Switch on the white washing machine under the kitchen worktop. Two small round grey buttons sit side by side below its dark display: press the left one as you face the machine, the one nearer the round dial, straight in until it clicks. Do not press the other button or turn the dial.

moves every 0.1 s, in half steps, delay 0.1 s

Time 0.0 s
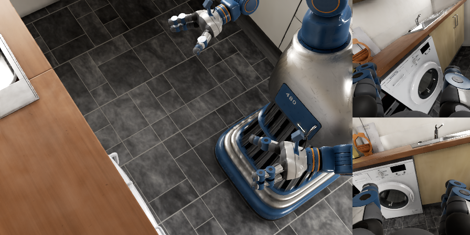C564 R521768447417515446450526583114t500428616i515570617m485570617e556686499 L564748341401516504511540591114t500572616i515429617m485429617e648669328

hold
R499504492500498500500
R496510482502496500500
R492520463502492500500
R490530441504486502500
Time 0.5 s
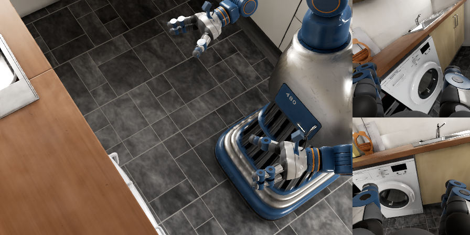C564 R520770443419516443448525581114t500428616i515570617m485570617e554688498 L564748341401516504511540591114t500572616i515429617m485429617e648669328

R485538425504484502500
R482544413504484502500
R481546409506482499500
R479544410506482499500
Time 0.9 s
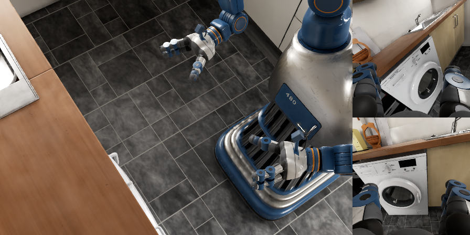C564 R516779424427517434437521575114t500428616i515570617m485570617e545699488 L564748341401517504511540591114t500572616i515429617m485429617e648669328

R477544410504482502500
R475546410504482502500
R474544412506482499500e479542450
R474542412506482499500
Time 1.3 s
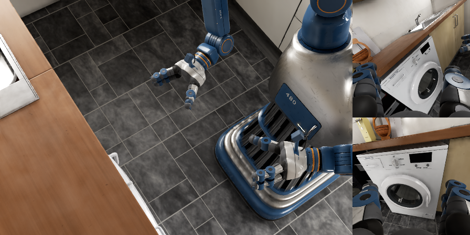C564 R510789404437519425427518566114t500428616i515570617m485570617e539708476 L564748341401517504511540591114t500572616i515429617m485429617e648669328

R470540413506484501500
R468540413506484501500
R464540413506482499500
R462536415504482500500
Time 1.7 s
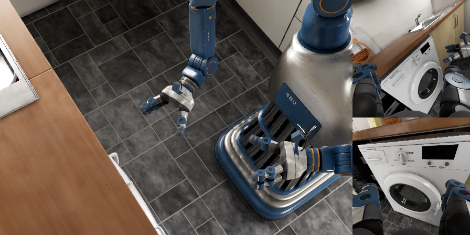C564 R503799385447522418419515556114t500428616i515570617m485570617e536717463 L564748341401517504511540591114t500572616i515429617m485429617e648669328

R458532418504486502500
R452530422504488502500
R451522432504490500500
R455514446504492500500
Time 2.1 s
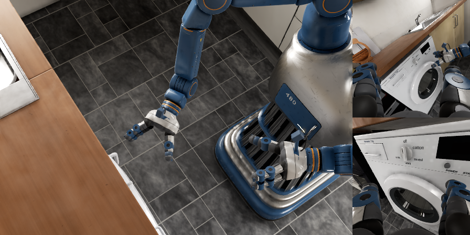C564 R492805367455524414413513548114t500428616i515570617m485570617e536727451 L564748341401517504511540591114t500572616i515429617m485429617e648669328

R462508461
R474504476
R485500489
R494498497
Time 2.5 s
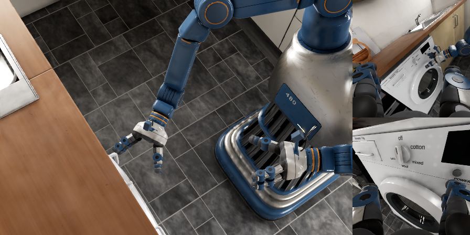C564 R486807361457525413413513547114t500428616i515570617m485570617e537731446 L564748341401517504511540591114t500572616i515429617m485429617e648669328

hold
hold
hold
R498498500
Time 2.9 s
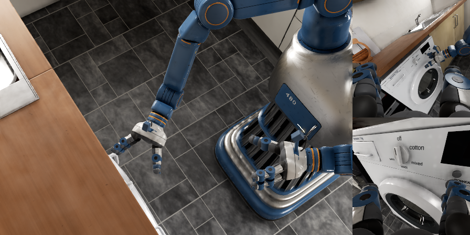C564 R486807361457525413413513547114t500428616i515570617m485570617e537731446 L564748341401517504511540591114t500572616i515429617m485429617e648669328

R494498499
R490498497
R490500497
R491500495
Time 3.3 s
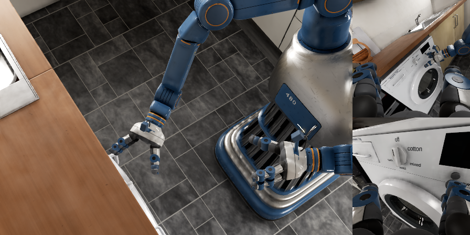C564 R484806361457525413413513547114t500428616i515570617m485570617e537732445 L564748341401517504511540591114t500572616i515429617m485429617e648669328

R491498495
R491498495
R489498495
R491498495
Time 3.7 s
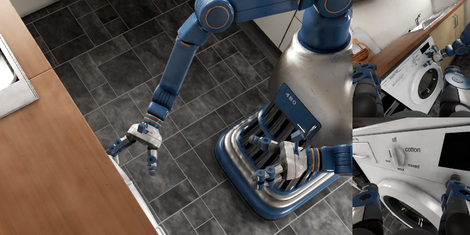C564 R482806359457525413413513547114t500428616i515570617m485570617e537733444 L564748341401517504511540591114t500572616i515429617m485429617e648669328

R491500495
R491500493
R491500493
R500500500
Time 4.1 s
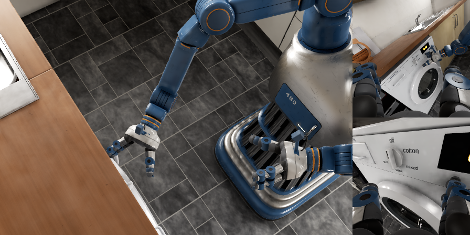C564 R481806358456525414413512548114t500428616i515570617m485570617e538734443 L564748341401516504511541591114t500572616i515429617m485429617e648669328

hold
hold
hold
R500498500
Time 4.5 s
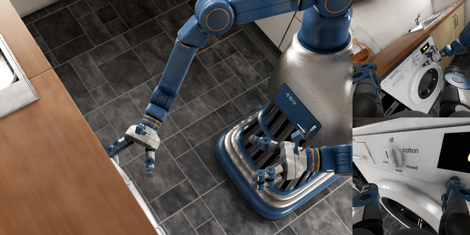C564 R481806358456525413413513548114t500428616i515570617m485570617e537734443 L564748341401516504511540591114t500572616i515429617m485429617e648669328

hold
R502498502
R513498509
R526498518
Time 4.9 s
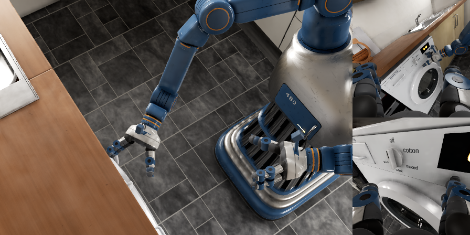C564 R482806359457525413413513547114t500428616i515571617m485570617e537733444 L564748341401517504511540591114t500572616i515429617m485429617e648669328

R543496534
R559490551498502500500
R563482568496506498500
R558474577496510498500
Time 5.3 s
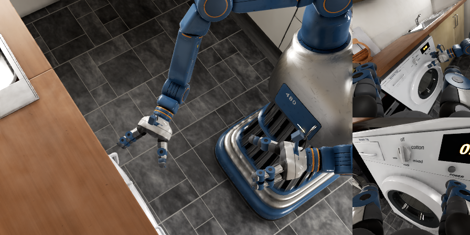C564 R493804370455524414414514549114t500428616i515571617m485570617e536725453 L564748341401516504511540591114t500572616i515429617m485429617e648669328

R548472578496512500500
R539472569496512500500
R527478552496508498500
R515486533498504498500
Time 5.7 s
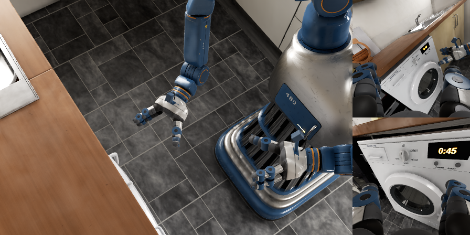C564 R502799384448522418419516556114t500428616i515571617m485570617e536717463 L564748341401516504511540591114t500572616i515429617m485429617e648669328

R505494514500502500500
hold
hold
hold
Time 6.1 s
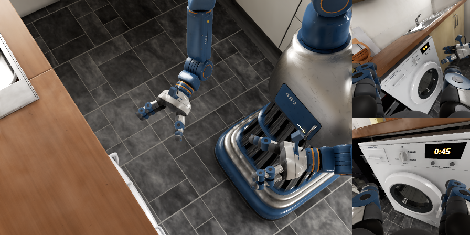C564 R503798386447522418419516557114t500428616i515571617m485570617e536716464 L564748341401517504511540591114t500572616i515429617m485429617e648669328

hold
hold
hold
R502498502
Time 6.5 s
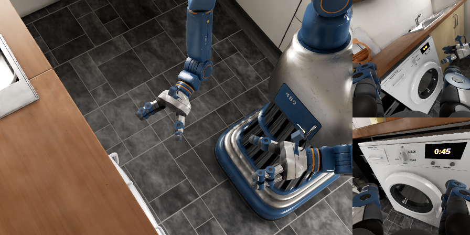C564 R503798386447522418419516557114t500428616i515571617m485570617e536716464 L564748341401517504511540591114t500572616i515429617m485429617e648669328

hold
hold
R500500500
hold
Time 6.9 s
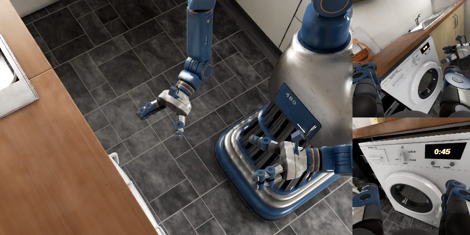C564 R503798386447522418419516557114t500428616i515571617m485570617e536716464 L564748341401517504511540591114t500572616i515429617m485429617e648669328

hold
hold
hold
hold
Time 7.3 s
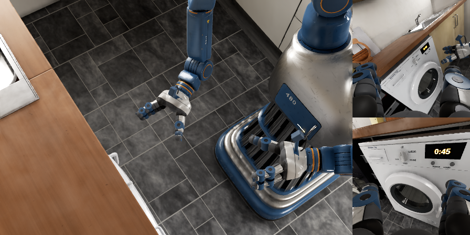C564 R503798386447522418419516557114t500428616i515571617m485570617e536716464 L564748341401517504511540591114t500572616i515429617m485429617e648669328

done
